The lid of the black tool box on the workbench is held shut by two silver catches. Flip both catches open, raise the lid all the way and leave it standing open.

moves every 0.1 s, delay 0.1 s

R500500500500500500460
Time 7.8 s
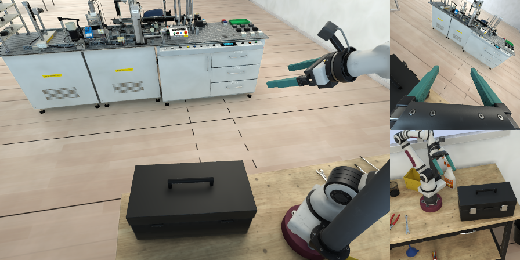C542 R557571385456553573576478561080

R497503500499499499460
R493509500497496498460
R487518500495493495470
R482527500493490493500
R477534499491488492500
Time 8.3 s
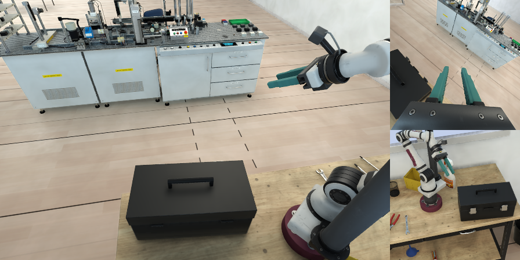C542 R552579385454561565568478569030

R475538499490487491500
R473541499490486491500
R473543500490486491500
R474545499489486491500
R474546499489486491500
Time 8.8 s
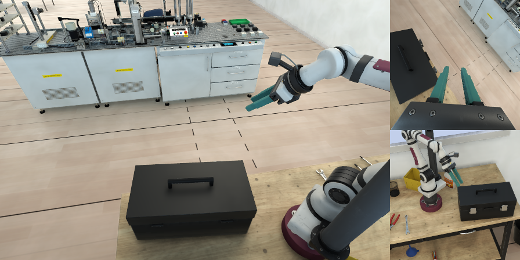C542 R539600385453578541546483587030

R475546499490486491500
R476545499490486491500
R478544498489486491500
R479544498489486491500
R482543498490486492500
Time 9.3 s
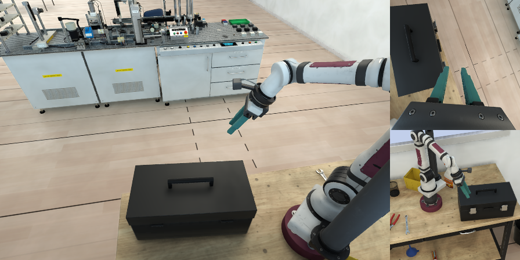C542 R526624385461591513521495598030

R484541498490486492500
R486537498490487492500
R488534498491487491500
R492528498492489493500
R496520499494491495500
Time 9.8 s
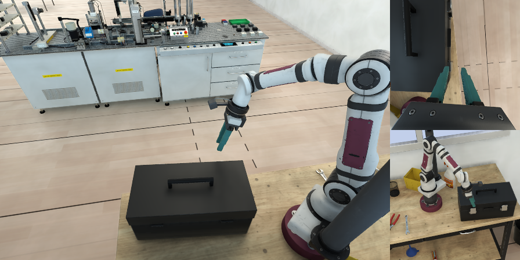C542 R520643384475596489499511599030

R498511500497495497500
hold
R500501500
hold
hold
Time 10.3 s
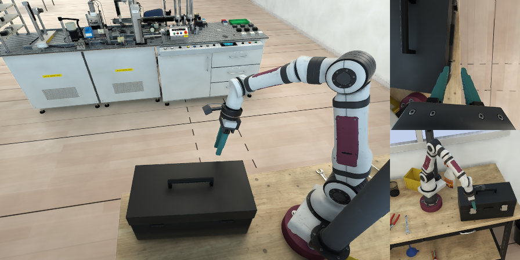C542 R519646384478597485494514599030

R500503499
R500508498
R500514497
R501519497
R501519497
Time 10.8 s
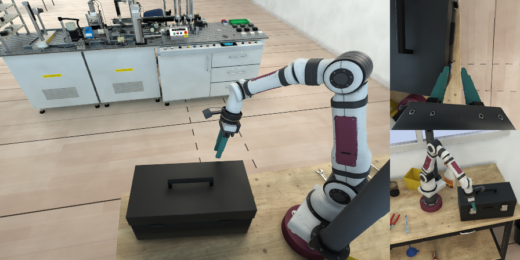C542 R519651383478597485494514599030

R500515498
R500512499
R500510500
R500508504
R500506510
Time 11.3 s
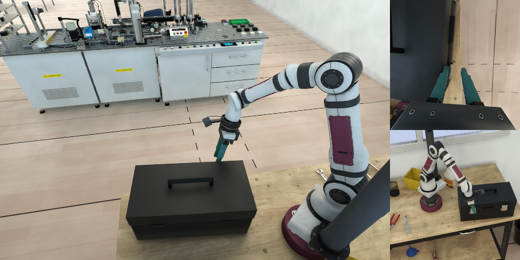C542 R519658383478597485494514599030

R499507514
R499510516
R499514515500500500500
R499517513
R500517508
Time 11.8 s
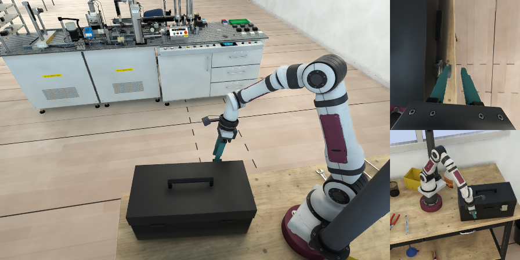C542 R519664390478596485494514599030

R500516504
R500511501
hold
hold
R500501500
R496496499
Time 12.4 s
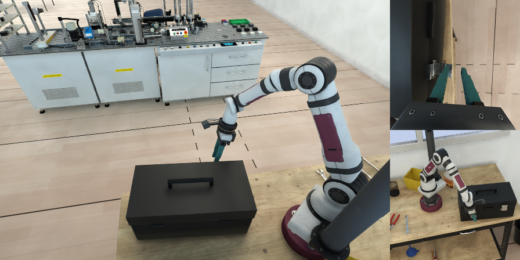C542 R519668391478596485495514599030

R491490498
R481482496501500502500
R471475494500501503500
R461473493500501503500
R453474491500500504500
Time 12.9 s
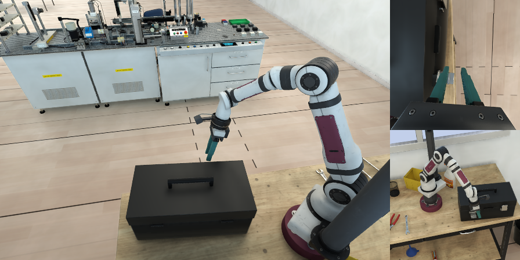C542 R507658389476596486495514599030

R449477490499500505500
R447479490499501505500
R446482489499501505500
R446486489500501505500
R451490490500500504500
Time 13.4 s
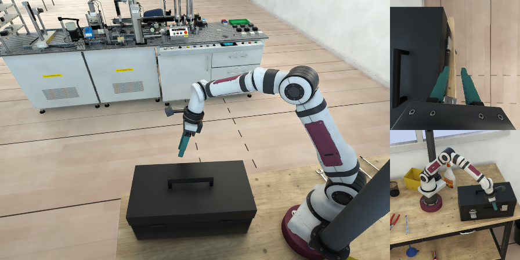C542 R480648384470594485495514599030

R458494492500500503500
R470497495
R480499497
R490500498500500502500
hold
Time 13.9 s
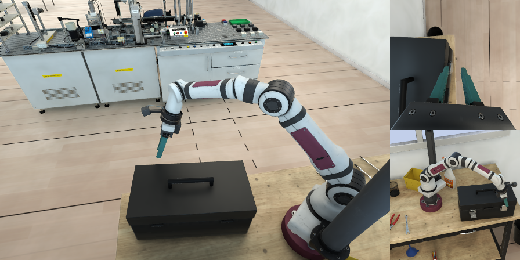C542 R466646381468593485494514599030

R499500500
hold
R500501500
R500505499
R500510498
R500515497
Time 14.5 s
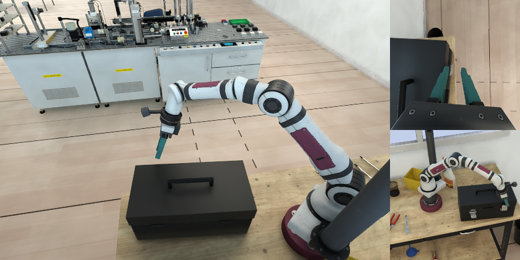C542 R465647380467593485494513599030

R500518497
R501517498
R501514499
R500511500
R500509501499500500500
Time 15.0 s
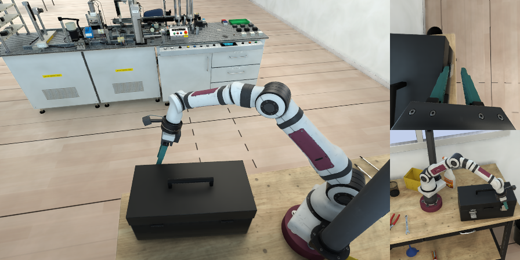C542 R466656379467593485494514599030

R500507505496501501500
R499505510493501501500
R499507513489500502500
R499510514486500503500
R500513513484501503500
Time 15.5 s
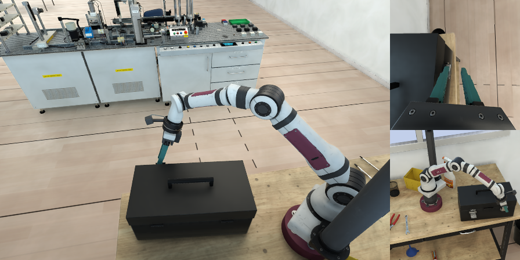C542 R465659383465590474494526596030

R500515512484502502500
R500517509484502502500
R500518506485502502500
R499516503488501502500
R499513501491501502500
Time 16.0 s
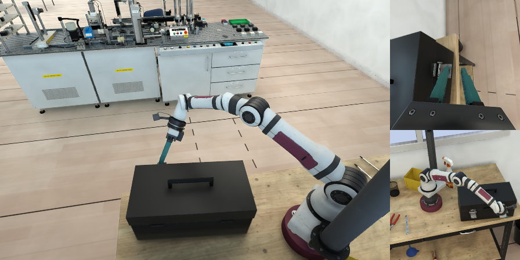C542 R465668388460577451496552585030

R500507499495501501500
R500503500
hold
R500502500
hold
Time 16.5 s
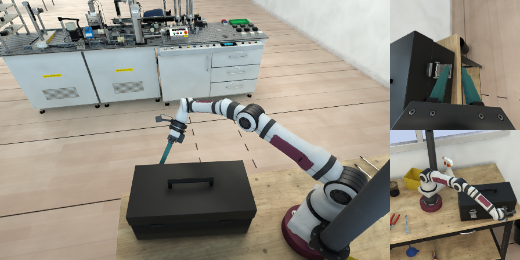C542 R465670388459573446495558581030

hold
R503500501495500500500
R507498501489500499500
R511496502485500499500
R513495502483500499500
R515494501482500500500
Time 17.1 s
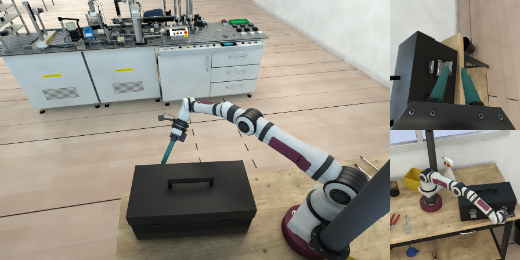C542 R468669389459564434496570571030

R518494500482501500500
R520494499481502500500
R520493498481501500500
R521494498481501500500
R523494496482501500500
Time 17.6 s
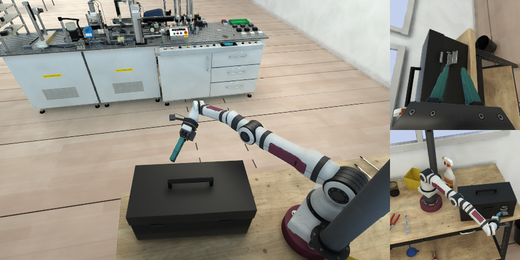C542 R478665389457539418497590544030

R525494492481501499500
R525493489482502499500
R524494484483502499500
R522495480485501499500
R516497480489500500500
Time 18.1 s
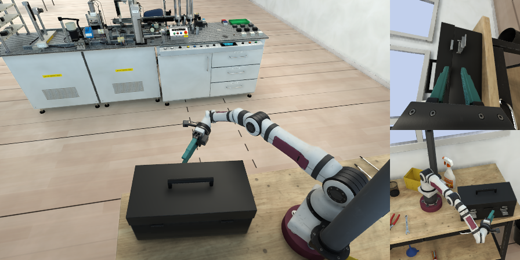C542 R490662384454512412500599513030

R510498482493500500500
R506499485
R503500488498499499500
R501500492
R500500497500499500500
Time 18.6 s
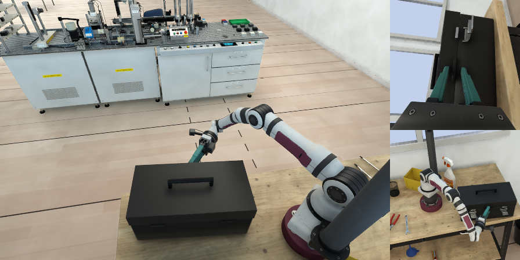C542 R494662376453503412500600503030

R500500499
hold
hold
R500494500503500500488
R500488500506500500500
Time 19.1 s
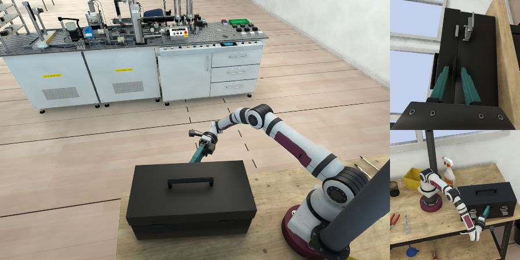C542 R494662376453503412500600504030

R500479498510500501500
R500472496514500501500
R501467493517500501500
R501464490517500501500
R501464487518499501500
